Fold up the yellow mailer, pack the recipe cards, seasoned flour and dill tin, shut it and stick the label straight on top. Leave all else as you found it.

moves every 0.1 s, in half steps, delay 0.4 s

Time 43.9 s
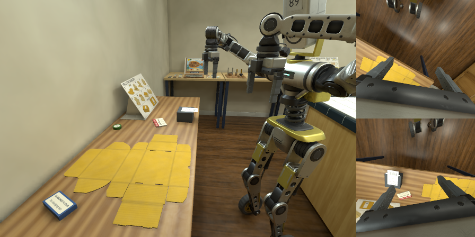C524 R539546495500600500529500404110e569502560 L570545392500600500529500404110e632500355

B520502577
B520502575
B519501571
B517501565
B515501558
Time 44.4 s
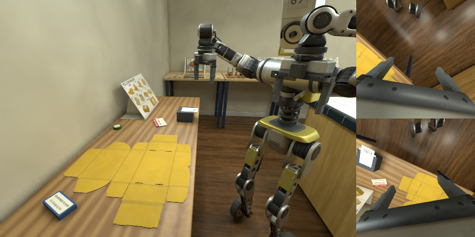C524 R528545461500600500553500415110e543502535 L585545370500600500553500415110e652500351

B513500549
L499500501 B511500539
B508500529
R500500503 B505500518
R500500503
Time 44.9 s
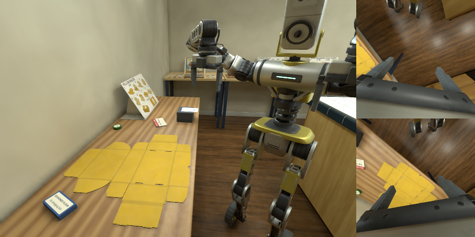C524 R526545427500600500572500431110e522502501 L604545353500600500572500431110e674500351

R499500504 L499498501 B507500498
R497500503500502500500 B517500492
B530500487
B541500482
B551499479
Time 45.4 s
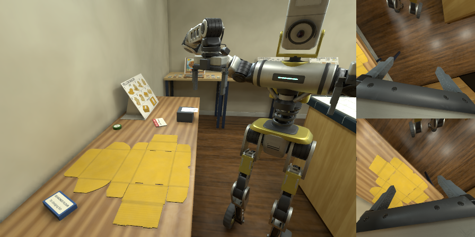C524 R527545417500600500577500437110e516502488 L610545349500600500577500436110e682500353

L497502500 B557498476
B562498473
B565499472
R500500500 L499500499 B566499472
B564498473
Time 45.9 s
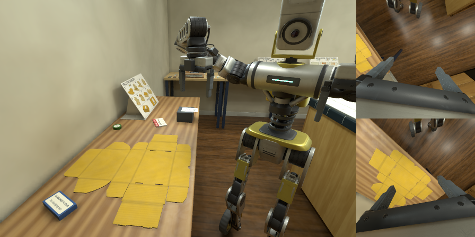C524 R511545409500600500573500431110e506502481 L590545335500600500573500432110e664500337

B559498474
B553499476
B546499480
B536499485
B525500489
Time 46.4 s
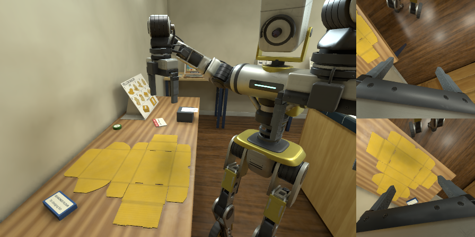C524 R482546396500600501565500424110e485502468 L552546314500600500565500424110e627500309

B513500494
L506498503 B503500495
B498500489
B497500478
B496500465
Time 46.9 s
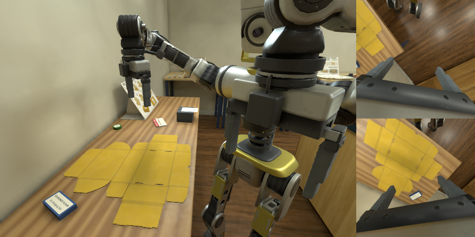C524 R465546390500600500560500420110e471502461 L530546305500600500561500420110e602500292

L497500500 B495500454
R500500503 L499500501 B494501445
B493501437
B492501430
L499500501 B492500425
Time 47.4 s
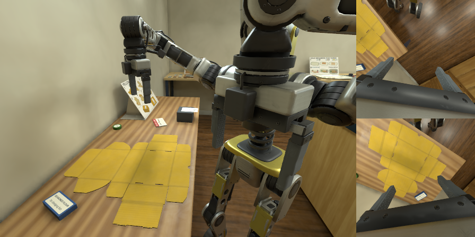C524 R465546400500600501554500416110e475502468 L523546310500600500554500416110e595500291

B492500423
B491501422
R501500501 B491501424
B492501427
B492500432
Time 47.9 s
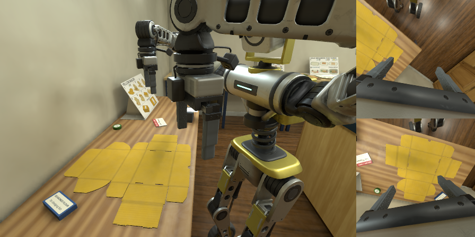C524 R472545435500600500528500404110e502502499 L501545332500600500528500404110e563500294

R499500499 B493500439
B494500448
B495500457
L500500497 B496500468
R499500499 B498500480
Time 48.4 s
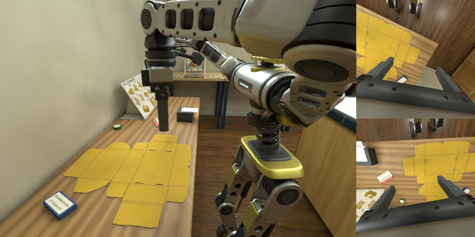C524 R485546462500600500504500400110e527502515 L489546354500600500504500400110e541500302

L500500497
R497500497
hold
hold
hold
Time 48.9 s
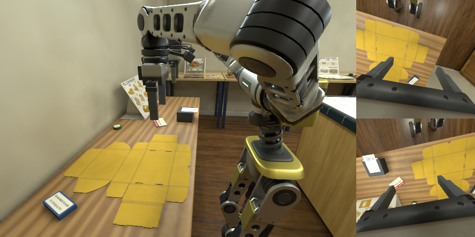C524 R494545474500600500491500400110e545502523 L485545367500600500491500400110e528500310

R474538498500500500460 L473538500500500500460
R447576495500500500460 L446576497500500500460
R433594493500500500460 L432594495500500500460
R436592493500500500460e455526478 L433592496500502500460e464530519
R440588494499502501460 L438588497500502500460e463530523
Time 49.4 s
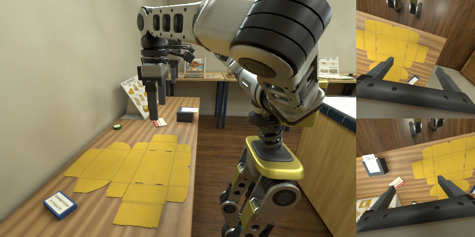C524 R492548473500600500491500400095e544503522 L483548366499600500491500400089e527501310

R437588494500502503471 L438588497501500501470e461534524
R436590493 L435590497
R436590493 L433592496
R437590494 L436590496
R437590494 L436588496499502501500
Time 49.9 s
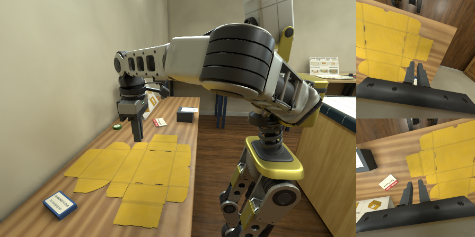C524 R475573472501600500490500400000e531511516 L465573366501600500491500400000e516510315

R437590494 L435590497
R442584493 L439584498
R463552496 L463552499
L487516499
hold
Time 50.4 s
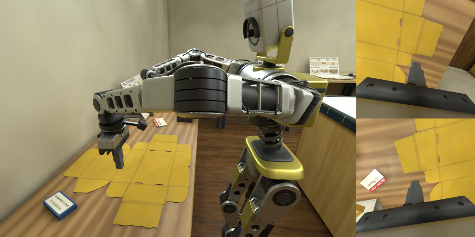C524 R458598470501600500490500400000e518525505 L448598364501600499490500401000e505524326

hold
hold
hold
hold
R494530497 L493530499
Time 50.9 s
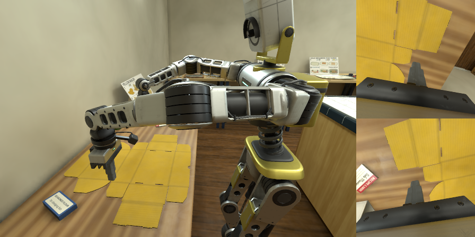C524 R454604470500600500490500400000e515530502 L443604364500600500490500401000e503529330

R487560493 L487560499
R485574492 L484574499e486542528
R485570492 L484570499e488538527
R487570493499502501500e487544469 L487570499
R487568493e490540466 L487568499
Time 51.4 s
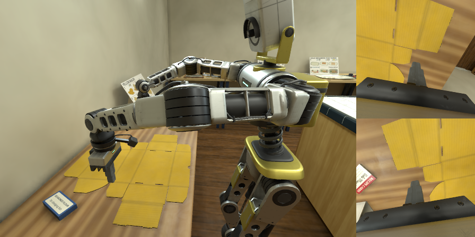C524 R452610469500600500490500400000e514534499 L442611364500600500490500401000e502533331

R491554498e495534476 L490554499
R499538499 L497536500
R500520500 L500518500
hold
hold
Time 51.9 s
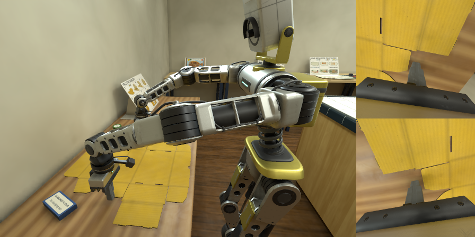C524 R449628468500600500489500401000e511545491 L438628364500600500490500401000e499544340

R500504492 L502504510
R501502484 L505502518
R500500479 L505502524501502499500
R499498483 L504498520
R500492489 L502492513
R500482489 L502482513
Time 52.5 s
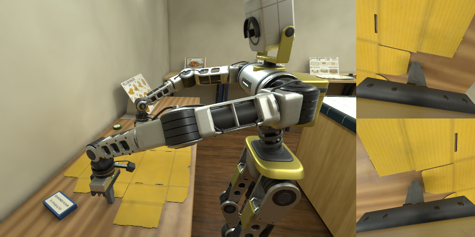C524 R449630468500600500489500401000e511546491 L438630364500600499490499400000e499546340

R500476489 L502476513
R498474487 L502474513
R499472486 L501474514
R501472484 L502474515
R498474485 L504474517
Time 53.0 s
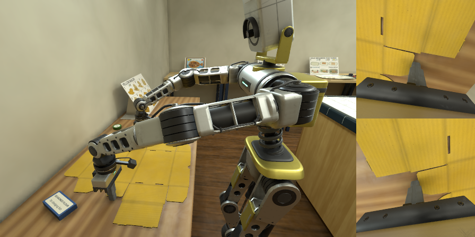C524 R449628465500600501489501401000e510545490 L439628367500600499489499401000e499544341

R498480487 L502480513
R500496500 L499496501
R502512513 L498512487
R502526521 L498526482
R501534520 L498534482
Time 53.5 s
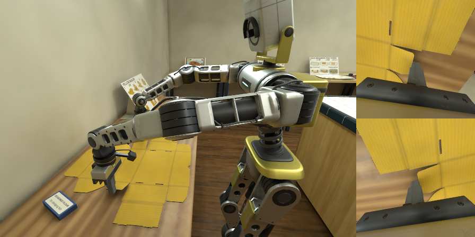C524 R449621463500600501489501401000e510540491 L439621369500600499489499401000e499539340

R500532508 L500532492
R500522497 L500522503
R500506489 L500506511
R499492483 L501492517
R498478485 L502478515
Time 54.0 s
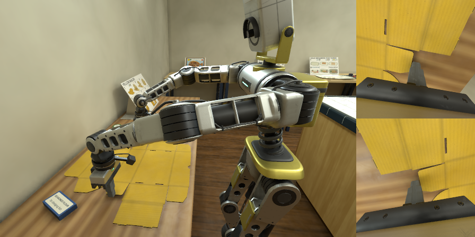C524 R449627466500600500489500401000e511544492 L439627366501600500489500401000e499544339

R498472482 L502472518
R498470479 L502472521503500500500
R499472475497500500500 L502472524506500500500
R497474470492500500500 L504474528508500500500
R496478466486500501500 L503478532511500500500
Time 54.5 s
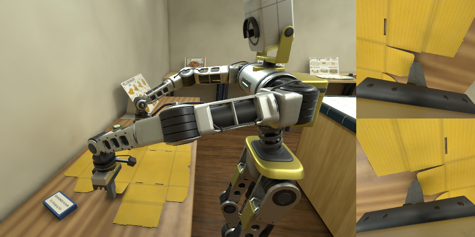C524 R449626464500600500489500401000e510544490 L439626368500600499489499401000e499543340

R495484461485500502500 L503486538515500498500
R495492455485500502500 L505494542515500498500
R497500453483500501500 L506502544515500498500
R497500456483500501500 L506500544517500499500
R495500458482500502500 L505500542518500498500
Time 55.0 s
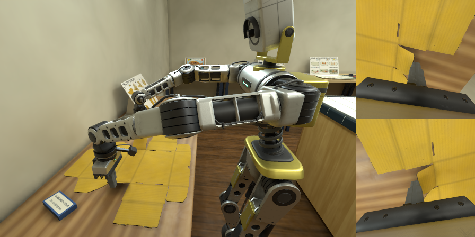C524 R448618460500600496489496401000e510540491 L439618372500600503490503401000e499539339

R495504458482500502500 L503502541518500498500
R497510459482500502500 L503510541518500498500
R497518459480500504500 L503518541520500499500
R497526465479500502500 L504526537520500499500
R494530471482500502500 L503532530518500498500
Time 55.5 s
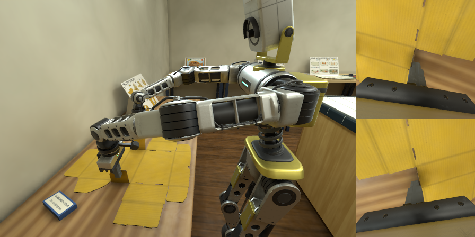C524 R447617448498598481489481402000e510542489 L441617384502598519490519402000e499541339

R496534478489500500500 L502534524
R498532485 L502532515504500498500
R500526492 L500526508
R500520497 L500520503
R500514500 L500512500
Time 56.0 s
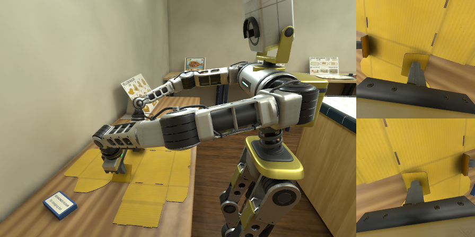C524 R446623438496593463490463408000e510551487 L442623394504593536490537407000e499549342

R500502503503500500500 L500504497499500501500
R500472508510500498500e495468506 L500474492492500500500
R501438517515500498500e492442512 L498438482483500501500e494440489
R503414532521500498500 L494412468479500502500
R512412546524500498540 L501412455476500502540
